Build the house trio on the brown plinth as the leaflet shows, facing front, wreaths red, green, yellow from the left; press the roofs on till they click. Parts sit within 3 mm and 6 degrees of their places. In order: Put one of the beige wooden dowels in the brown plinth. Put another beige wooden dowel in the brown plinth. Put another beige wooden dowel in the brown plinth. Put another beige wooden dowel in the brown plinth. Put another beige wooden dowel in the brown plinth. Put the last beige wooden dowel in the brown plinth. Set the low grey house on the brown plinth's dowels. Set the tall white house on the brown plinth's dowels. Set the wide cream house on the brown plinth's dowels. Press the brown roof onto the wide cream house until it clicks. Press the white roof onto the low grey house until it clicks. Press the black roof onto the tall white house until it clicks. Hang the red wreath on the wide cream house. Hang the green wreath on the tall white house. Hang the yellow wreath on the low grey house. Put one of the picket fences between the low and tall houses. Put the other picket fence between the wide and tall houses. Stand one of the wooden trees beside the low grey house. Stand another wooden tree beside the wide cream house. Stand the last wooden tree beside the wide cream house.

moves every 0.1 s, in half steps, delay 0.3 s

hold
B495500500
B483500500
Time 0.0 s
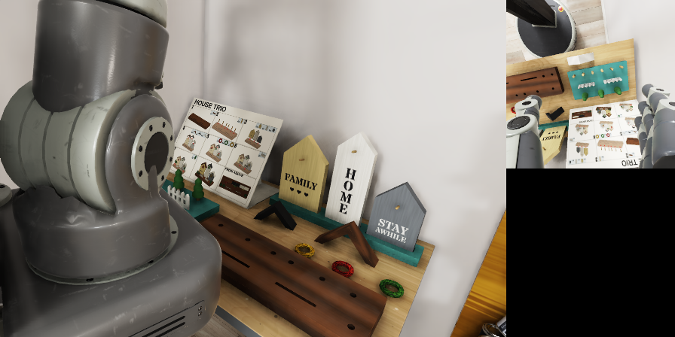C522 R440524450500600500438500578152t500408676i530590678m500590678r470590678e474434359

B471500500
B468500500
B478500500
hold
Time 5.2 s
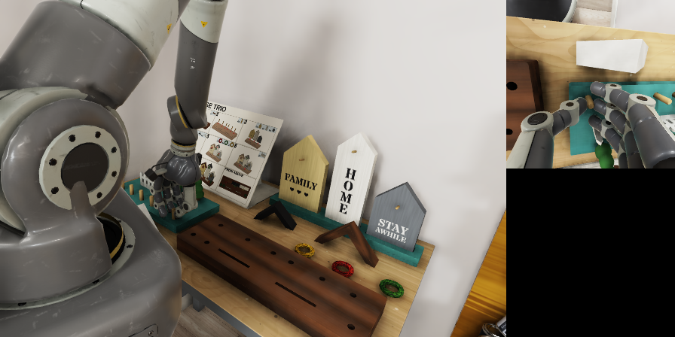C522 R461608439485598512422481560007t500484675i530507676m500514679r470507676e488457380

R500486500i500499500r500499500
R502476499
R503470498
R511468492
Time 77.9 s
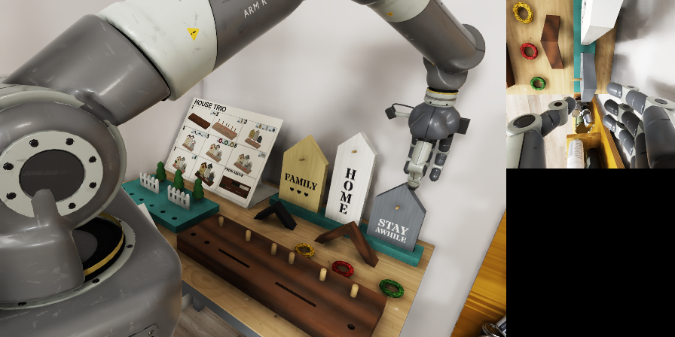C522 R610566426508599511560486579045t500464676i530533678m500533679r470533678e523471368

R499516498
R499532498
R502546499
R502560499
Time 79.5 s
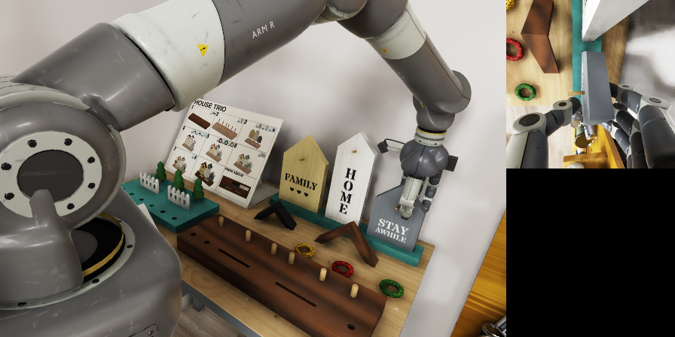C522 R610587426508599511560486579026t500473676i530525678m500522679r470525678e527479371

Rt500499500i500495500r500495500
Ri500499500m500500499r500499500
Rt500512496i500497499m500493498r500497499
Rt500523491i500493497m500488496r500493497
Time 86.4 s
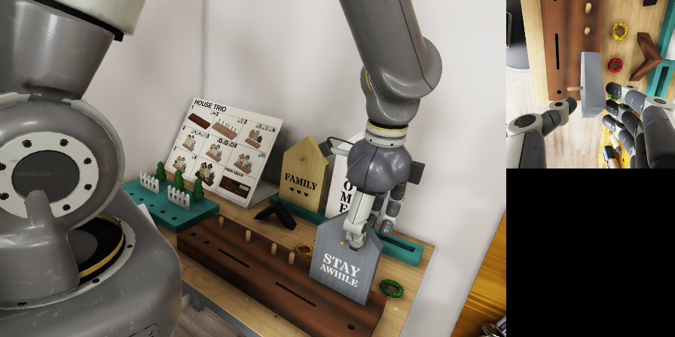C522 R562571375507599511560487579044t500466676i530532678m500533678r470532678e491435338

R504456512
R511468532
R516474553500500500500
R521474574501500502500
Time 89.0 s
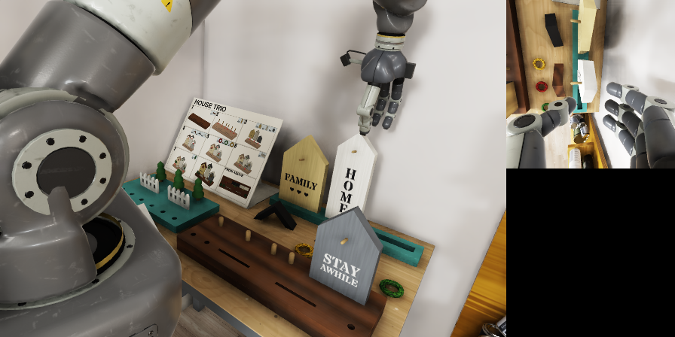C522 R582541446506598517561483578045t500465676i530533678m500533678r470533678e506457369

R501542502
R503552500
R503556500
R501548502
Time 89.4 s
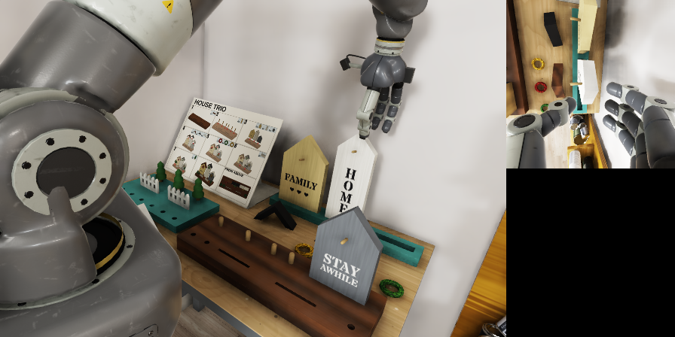C522 R583545446506598517561483578045t500465676i530533678m500533678r470533678e507458369

R500538500t500504500i500496500m500495500r500496500
R500526500t500505500i500495500m500494500r500495500
R500516500t500505500i500495500r500495500
R499508498t500505500i500495500m500494500r500495500
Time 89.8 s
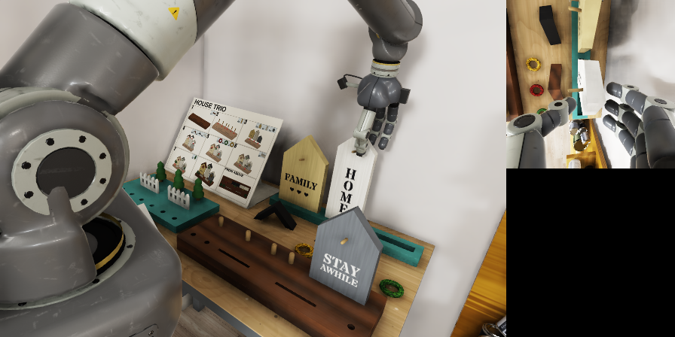C522 R583556446506598517561483578045t500465676i530533678m500533678r470533678e509461371

Rt500505500i500495500m500494500r500495500
Rt500505500i500495500m500494500r500495500
Rt500505500i500495500m500494500r500495500
Rt500505500i500495500m500494500r500495500
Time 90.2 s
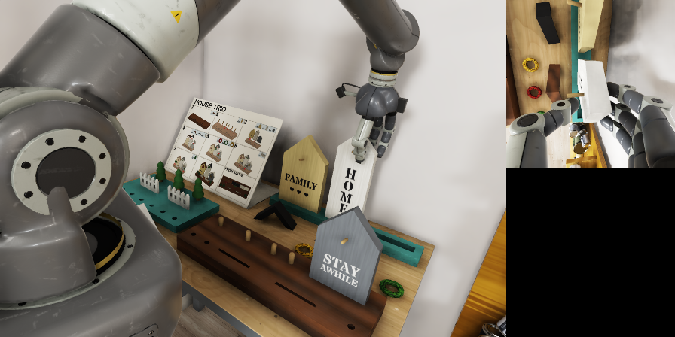C522 R583560446506598517561483578032t500471676i530527678m500526678r470527678e509461371

Rt500505500i500495500m500494500r500495500
Rt500500499i500495500m500499499r500495500
Rt500501500i500499500m500498499r500499500
Rt500511496i500496498m500493497r500496498
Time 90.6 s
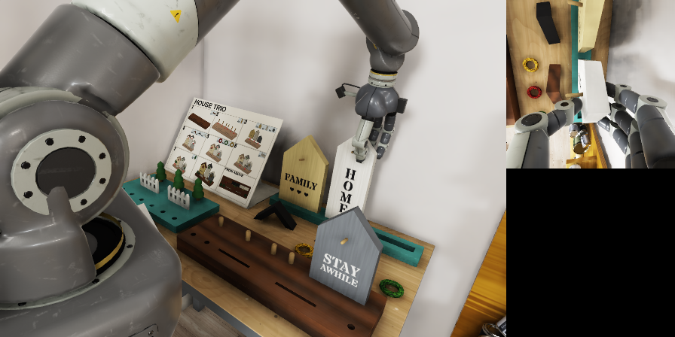C522 R583560446506598517561483578022t500475676i530521678m500520679r470521678e509461371

Rt500522492i500491497m500489497r500492497
Rt500528488i500487495m500485495r500487495
hold
Ri500486495m500484494r500487495
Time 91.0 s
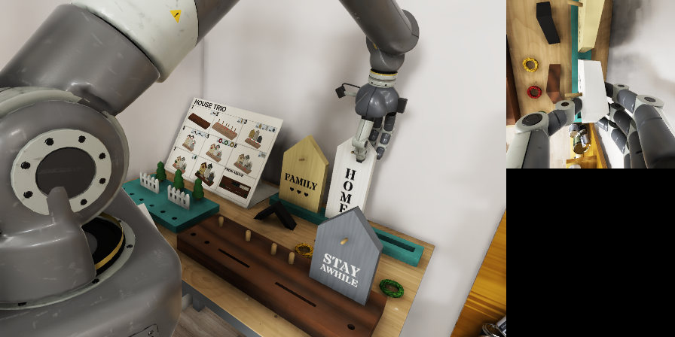C522 R583560446506598517561483578019t500477676i530519678m500519678r470519678e509461371

R500498500
R500490500
R500480500
R500468500
R498460497
R487456490
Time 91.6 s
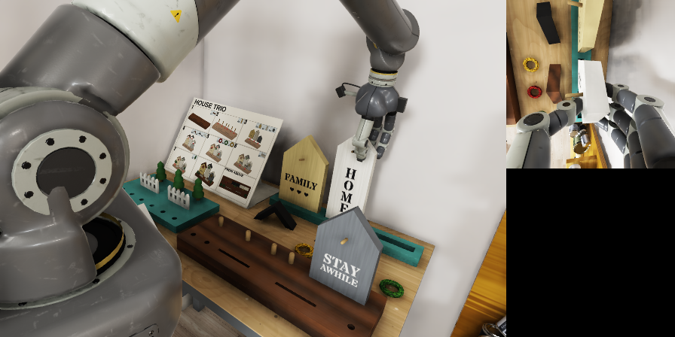C522 R583558446506598517561483578018t500478676i530519678m500519678r470519678e509461371

R473452478501500502500
R452450461
R437454447502500503500
R426462436
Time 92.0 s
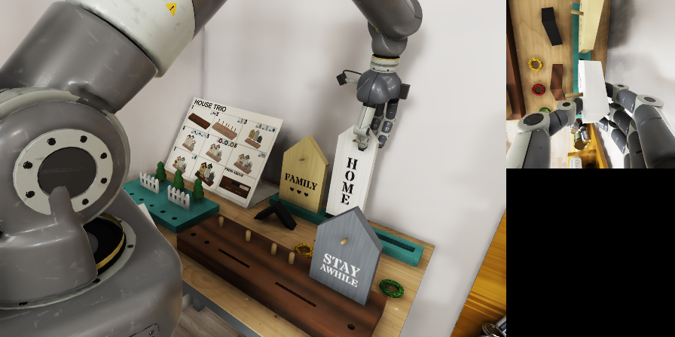C522 R580549444506598517561483578018t500478676i530519678m500519678r470519678e505455368

R421470429501500504500
R420480425
R422488421
R425496419
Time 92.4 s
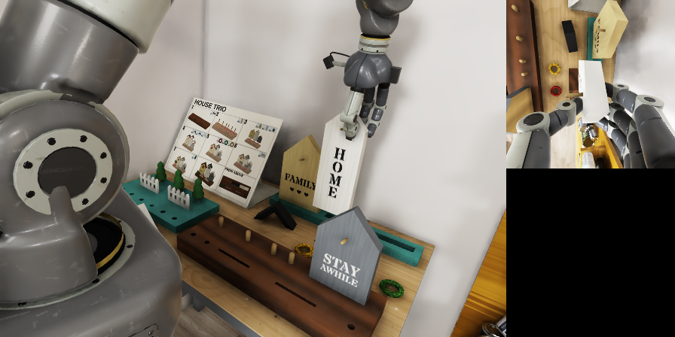C522 R565541431505598519561482577018t500478676i530519678m500519678r470519678e493441354

R427502417
R433504418
R437508420496498501500
R447510430
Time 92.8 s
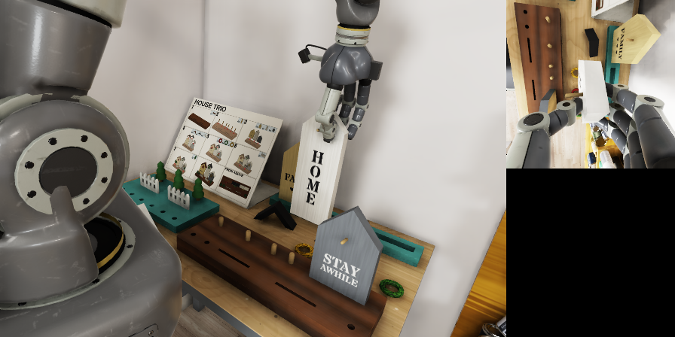C522 R548540413504598520561482577018t500478676i530519678m500519678r470519678e479432338

R458510444
R475510464
R485510481
R494506492
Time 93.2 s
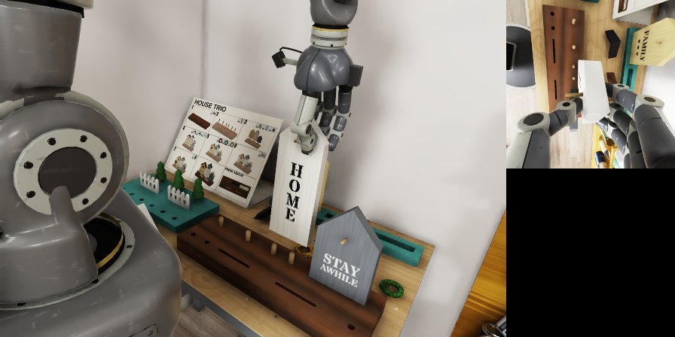C522 R536542398505598519560482578018t500478676i530519678m500519678r470519678e469429325

hold
hold
R501500502498502501500
R501502504497502500500
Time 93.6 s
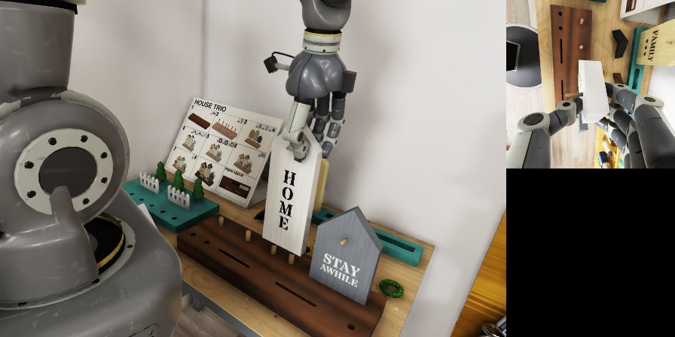C522 R535544395504598518560483578018t500478676i530519678m500519678r470519678e468428324

R501504504497500500500
R500506500
R500508497
R502510499
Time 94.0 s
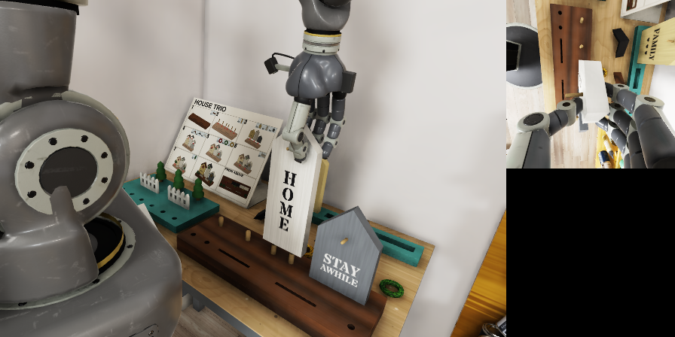C522 R535545396504599516561485578018t500478676i530519678m500519678r470519678e469429325

R500510500
R500510500
R499508498
R499508498
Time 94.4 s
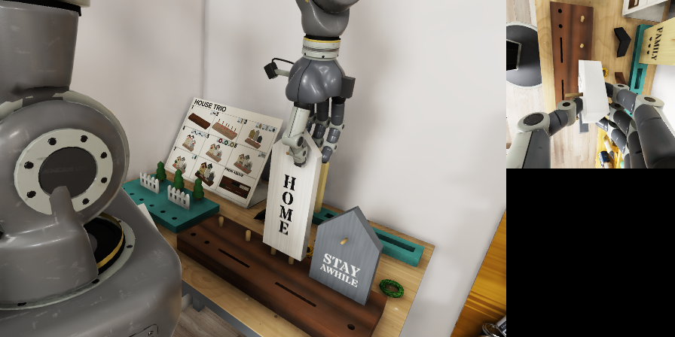C522 R535547396504599516561485578018t500478676i530519678m500519678r470519678e470429326

R500510500
R500510500
R500510500
R500510500
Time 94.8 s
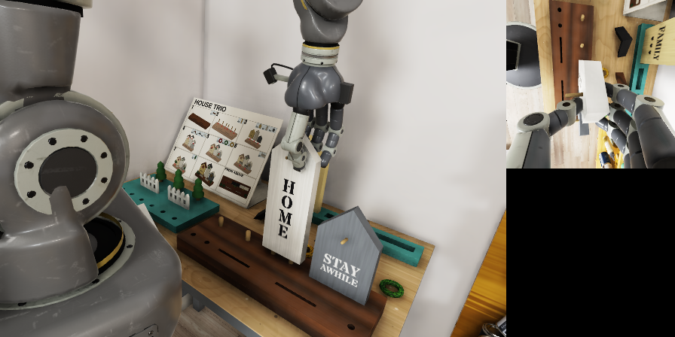C522 R535549396504599516561485578018t500478676i530519678m500519678r470519678e471429327

R500508500
R500506500
hold
R499498498
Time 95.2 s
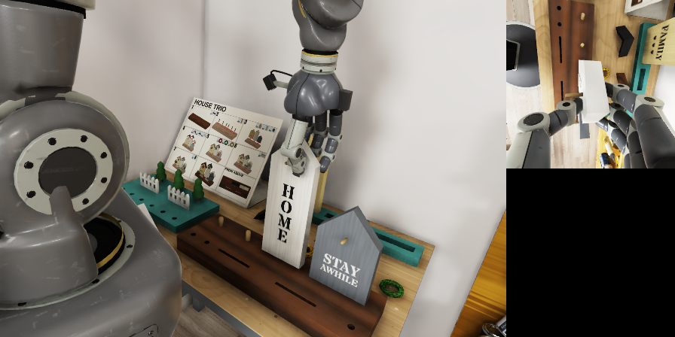C522 R535552396504599516561485578018t500478676i530519678m500519678r470519678e472429328

hold
hold
R500500500t500522491i500488496m500487496r500489497
Rt500509497i500495499m500495499r500495499
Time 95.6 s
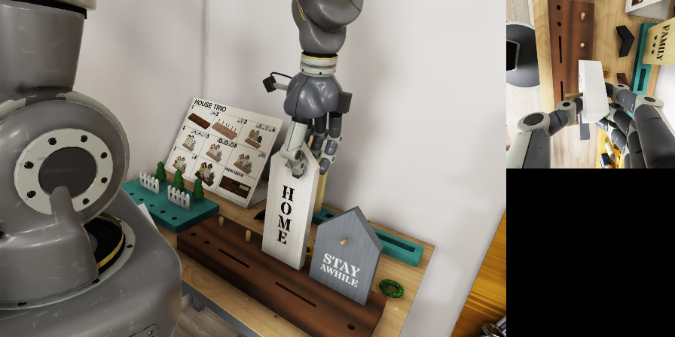C522 R535552396504599516561485578018t500478676i530519678m500519678r470519678e472429328

Rt500499500i500501500m500501500r500501500
Rt500498500i500502500m500502500r500502500
R500500500t500497500i500503500m500503500r500503500
Rt500497500i500504500m500504500r500504500
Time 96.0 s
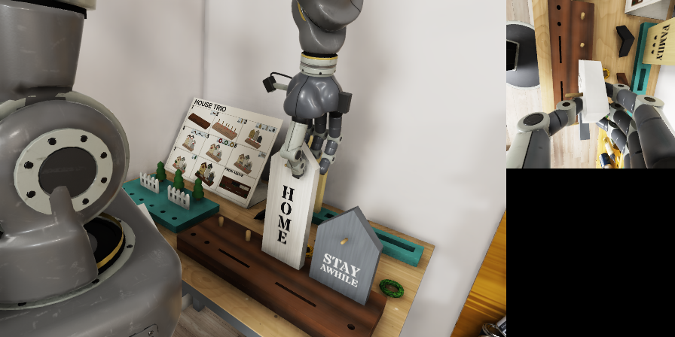C522 R535552396504599516561485578020t500476676i530520678m500520679r470520678e472429328

Rt500489500i500511500m500511500r500510500
Rt500491500r500510500
hold
hold
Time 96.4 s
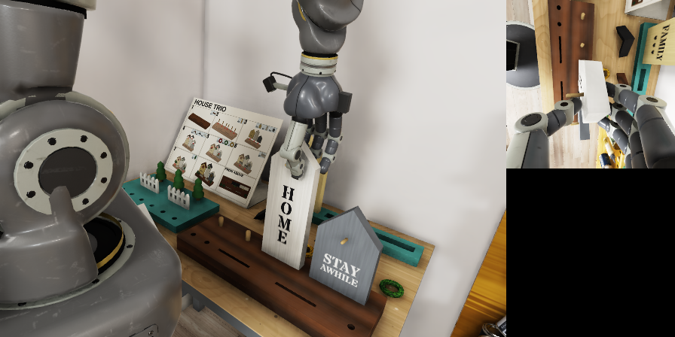C522 R535552396504599516561485578030t500472676i530525678m500525679r470525678e472429328

hold
hold
R500492500
R500480500
R500462500
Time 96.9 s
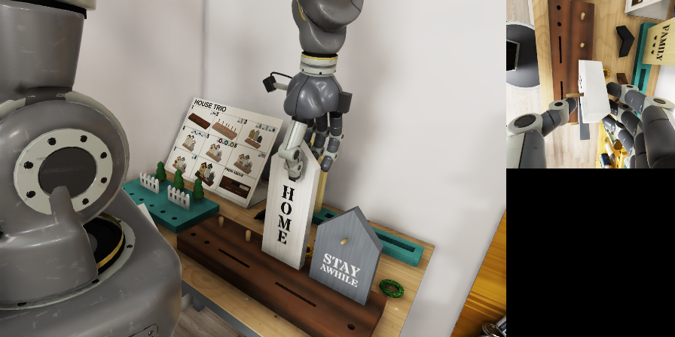C522 R535552396504599516561485578044t500465676i530532678m500532679r470532678e472429328

R500446500
R499436498
R500430500
R501440504
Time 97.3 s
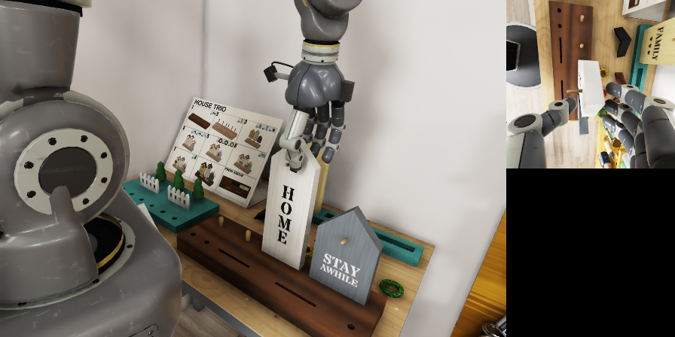C522 R535545396504599516561484578044t500465676i530532678m500532679r470532678e469428325

R504454512
R507470532
R510482553497500500500
R515494576
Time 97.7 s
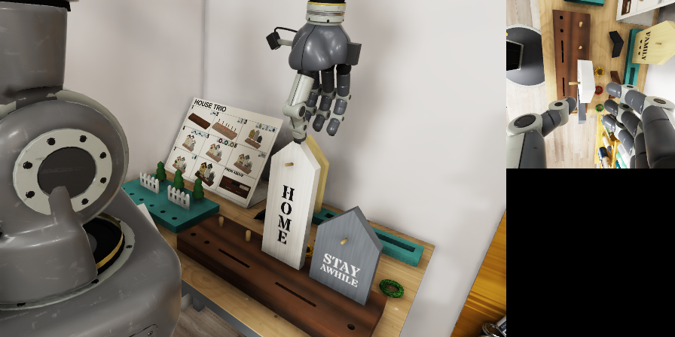C522 R535531397505599516561484578044t500465676i530532678m500532679r470532678e466428321

R519502591499500498500t500499500i500501500m500501500r500501500
R520510598499500498500
R520514598499500498500
R520518598
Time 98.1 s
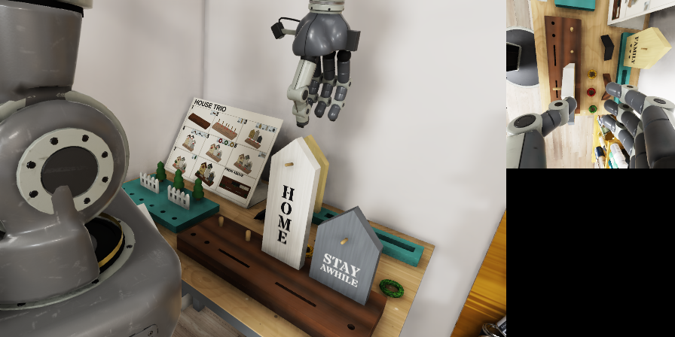C522 R538529412505599515561486578044t500465676i530532678m500532679r470533678e473430332

R521522600500500497500e532532581
R520526598500500497500
R518528599500500497500
R521530597500500497500
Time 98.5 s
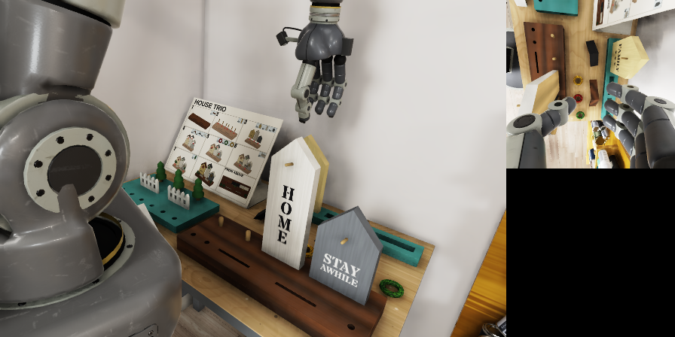C522 R543533434505599513561487578045t500464676i530533678m500533679r470533678e482436349

R520532595
R519538591500500497500
R516542583
R511542564
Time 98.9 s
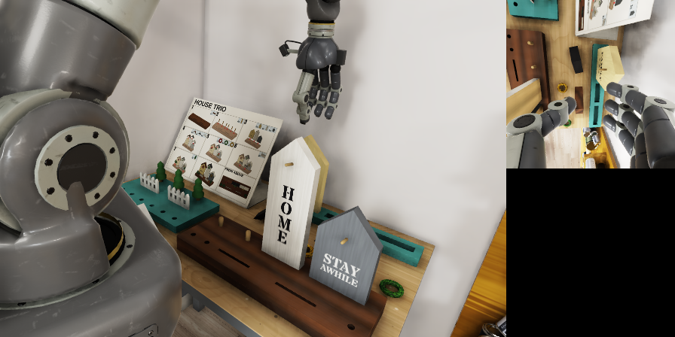C522 R547540455506599511561487578045t500464676i530533678m500533679r470533678e489447367

R510540543
R507532522
R503522510500500497500
hold
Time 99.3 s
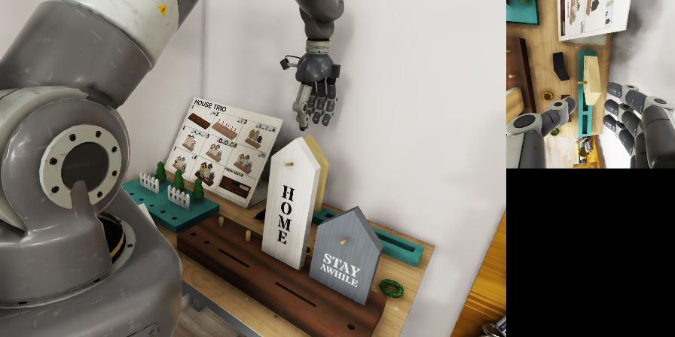C522 R549549470507599510561487578045t500464676i530533678m500533679r470533678e494459380

R500502500502500499500
hold
hold
R500508500
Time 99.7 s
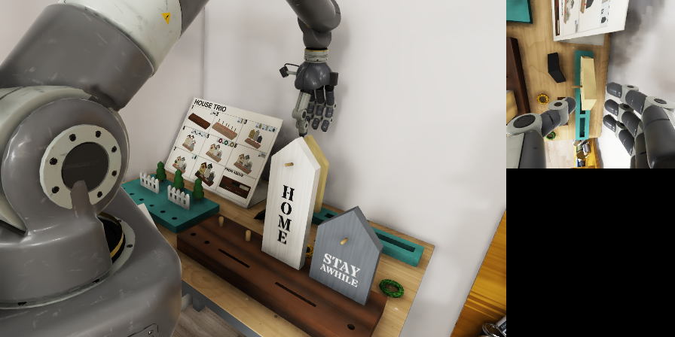C522 R550552471508599511561487578045t500464676i530533678m500533679r470533678e494461381

R500518500
R501534502
R501548502
R501550502
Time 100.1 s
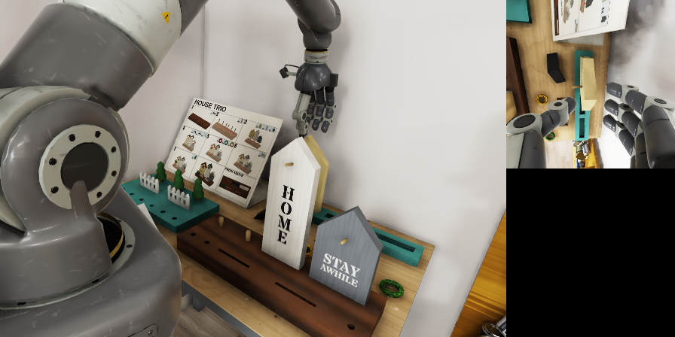C522 R550554471508599511561486578045t500464676i530533678m500533679r470533678e495461382

R503542500t500505500i500495500m500495500r500496500
R503530500i500494500m500494500r500495500
R500520500t500505500m500494500r500495500
R499510498t500505500i500494500m500494500r500495500
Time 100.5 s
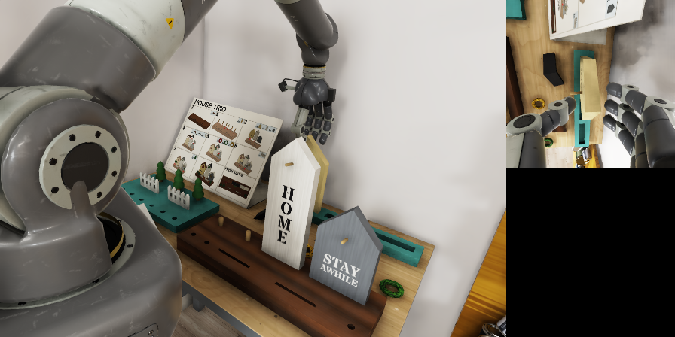C522 R550564472508599511561487578044t500465676i530533678m500532679r470533678e496464384

Rt500505500i500494500m500494500r500495500
Rt500505500i500494500m500494500r500495500
R500500500t500505500i500494500m500494500r500495500
Rt500505500i500494500m500493500r500495500
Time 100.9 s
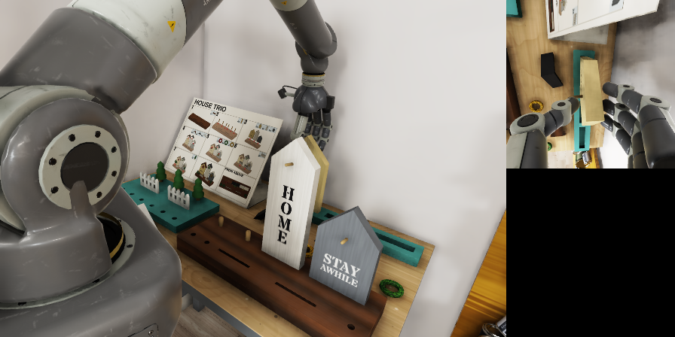C522 R550567472508599511561486578030t500471676i530525678m500525679r470526678e496465384

Rt500505500i500494500m500493500r500495500
Rt500500499i500499499m500498499r500495500
Rt500500499r500495500
Rt500506498i500496498m500495498r500498499
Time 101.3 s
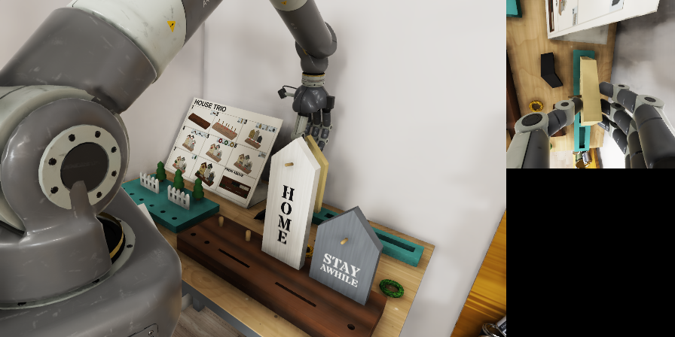C522 R550566472508599511561486578021t500475676i530519679m500519679r470521678e496465384

Rt500517495i500490498m500490497r500494498
Rt500526490i500486496m500485495r500490496
Rt500528488i500485495m500484494r500487495
Ri500485494m500483494
R500498500
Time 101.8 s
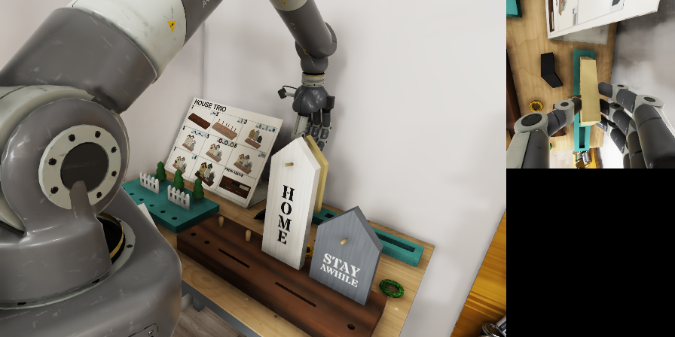C522 R550567472508599511561486578019t500476676i530518678m500518678r470519678e496465384

R500492500
R500482500m500484494
R502470499
R500464497
R494460492
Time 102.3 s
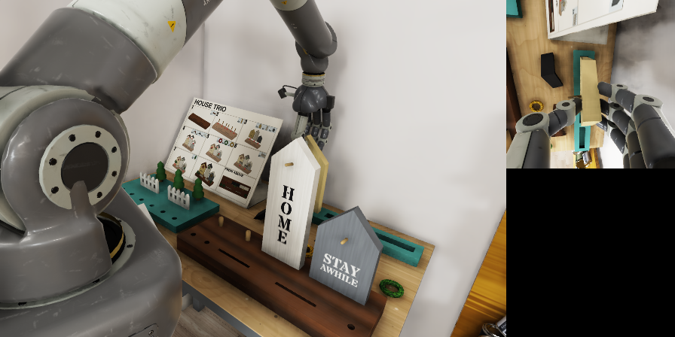C522 R550565472508599511561486578018t500477676i530517678m500518679r470518678e496465384

R485456487
R469456469
R454460452
R441464439
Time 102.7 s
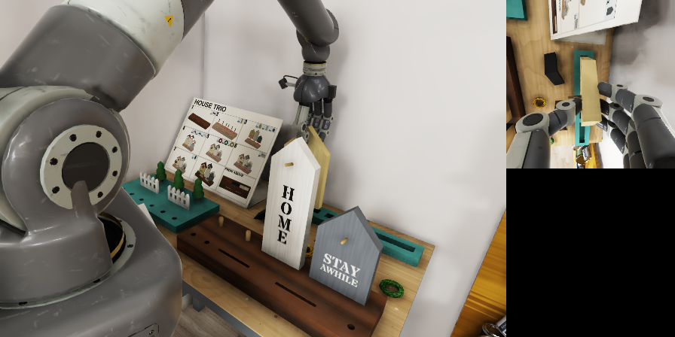C522 R549557470508599511561486578018t500477676i530517678m500518679r470518678e494461381

R436468433
R433474428
R430478428
R430482428498500504500
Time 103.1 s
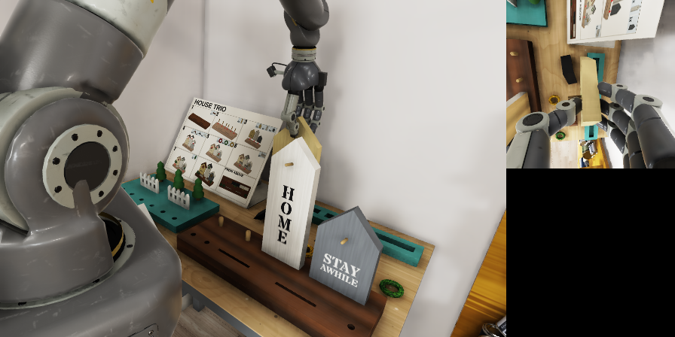C522 R537550458509599512561485578018t500477676i530517678m500518679r470518678e486447369

R430486428
R433490428
R433492428
R434496430
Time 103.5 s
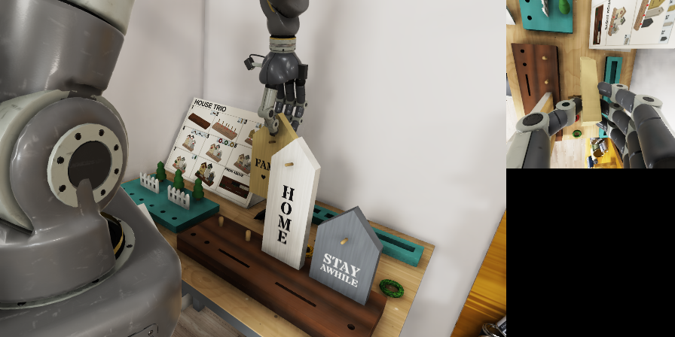C522 R520546440507599512561486578018t500477676i530517678m500518679r470518678e476436353

R437502435
R449512446
R462520461i500484494r500487495
R479520479
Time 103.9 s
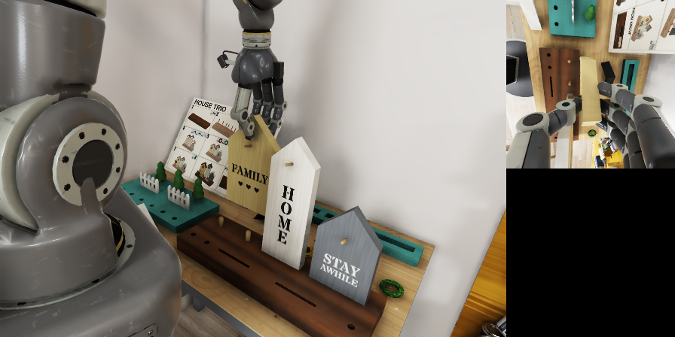C522 R507546426507599512561486578018t500477676i530517678m500518679r470518678e469430338

R491516492
hold
hold
hold
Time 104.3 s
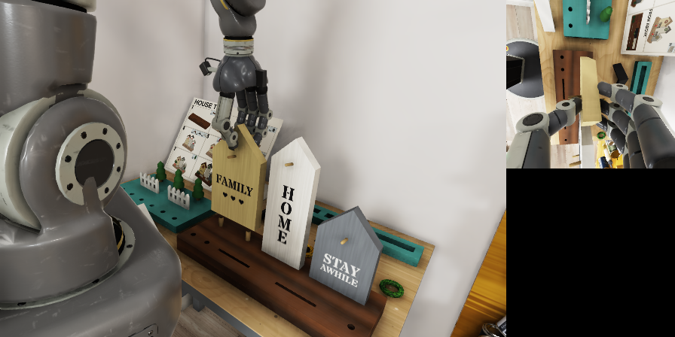C522 R502550421507599511561487578018t500477676i530517678m500518679r470518678e467430334

hold
R500500500
R503502500
R503504500498502501500
R503506500
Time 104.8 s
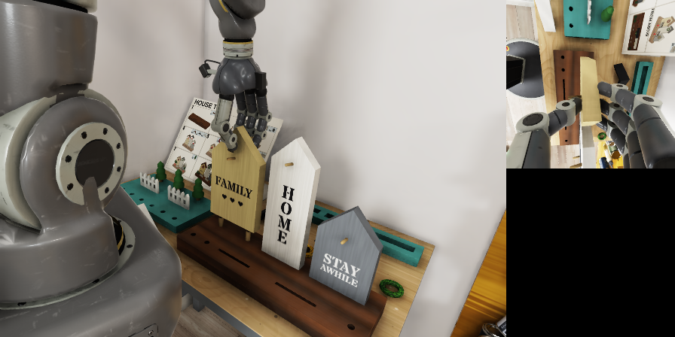C522 R502551421507599511561487578018t500477676i530517678m500518679r470518678e467430335

R501510502
R500510500
R499508498
R499508498
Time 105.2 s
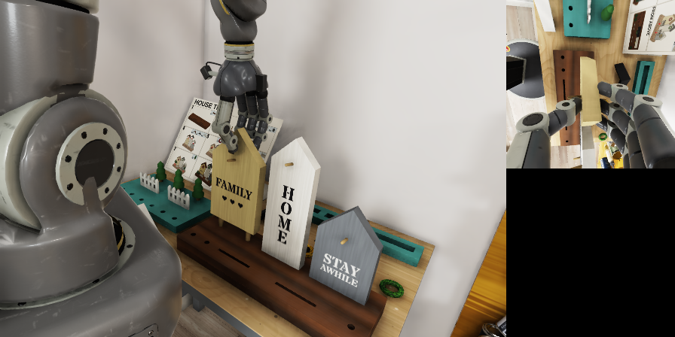C522 R502552421506599510562488578018t500477676i530517678m500518679r470518678e468430337

R500508500
R500510500
R500510497
R500510497
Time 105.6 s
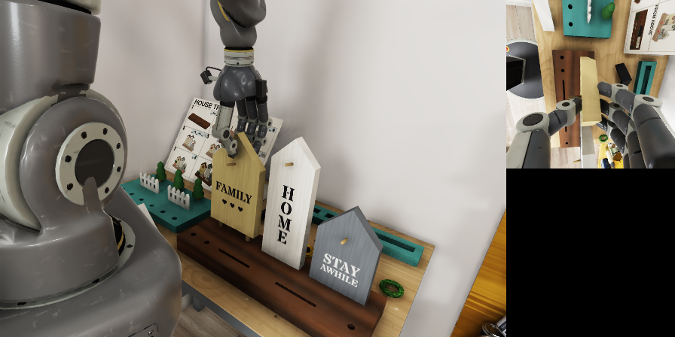C522 R502555421507599510562488578018t500477676i530517678m500518679r470518678e468430338

R500508500
R500508500
R500510500i500483493m500485495
R500508500
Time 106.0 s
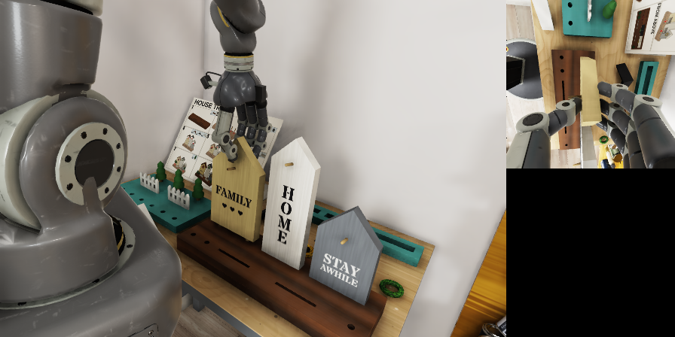C522 R502557421507599510562488578018t500477676i530517678m500518679r470518678e469431339

R500502500
hold
hold
Rt500525489i500484493m500486495
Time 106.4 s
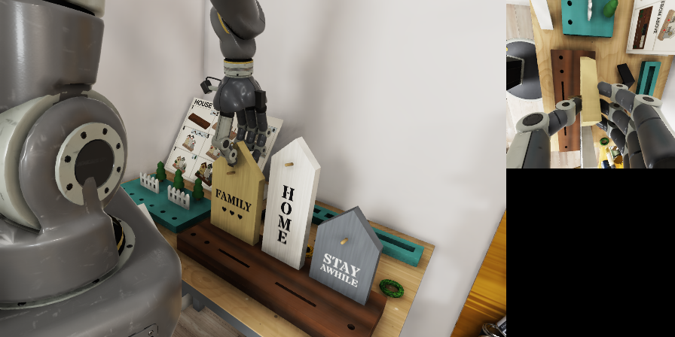C522 R502559421507599510562488578018t500477676i530517678m500518679r470518678e469431340

R500502500t500512496i500492497m500493498r500494498
Rt500499500i500500501m500500501r500501500
Rt500498500i500502500m500502500r500502500
Rt500498500i500503500m500503500r500503500
Rt500497500i500504499m500504499r500504500
Rt500492500i500511500m500511499r500509500
Rt500489500i500512500m500512499r500511500
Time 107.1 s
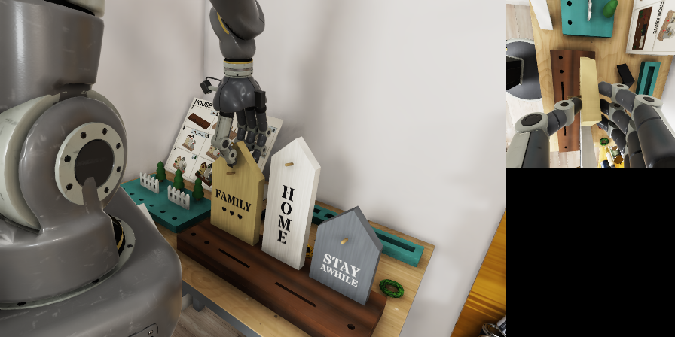C522 R502559421507599510562488578023t500474676i530519678m500520679r470521678e469431341

Rt500493500
Rt500497500
hold
hold
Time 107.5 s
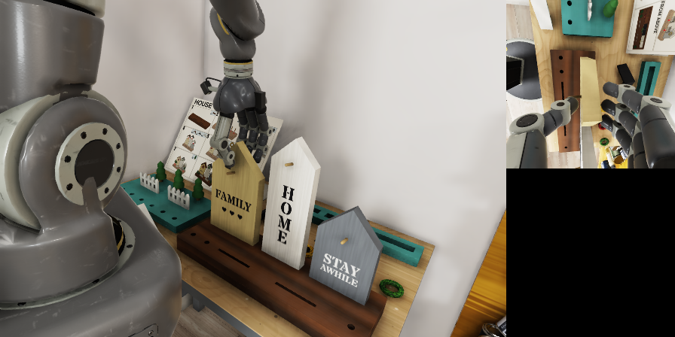C522 R502560421506599510562488578042t500465676i530531678m500531678r470531678e469431341

R500490500
R500478500
R500460500
R500444497
R500442497
